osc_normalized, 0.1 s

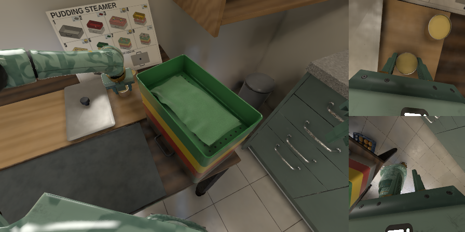R 397 -320 985, -1 0 -100, -1 -100 0, 28. L 599 343 800, 28 18 -94, 54 -84 -1, 50. Base. Head 12 55. Camera 161 15 1304, 56 12 -82, 21 -98 0

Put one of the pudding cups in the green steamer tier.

[0.000, 0.000, 0.000, 0.000, 0.000, 0.000, 0.48, 0.000, 0.000, 0.062, 0.000, 0.000, 0.000, 0.26, 0.000, 0.000, 0.000, 0.000, 0.000]
